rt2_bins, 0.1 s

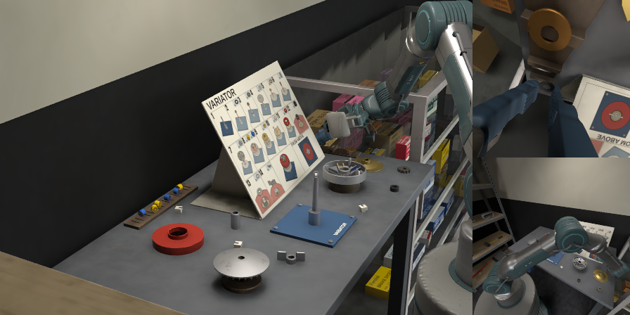R 716 -302 40, 75 28 -60, -35 94 0, 23. Base. Camera -420 1112 719, 67 -64 -38, -70 -72 -1

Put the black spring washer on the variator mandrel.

0 122 126 133 128 128 128 213 128 128 128
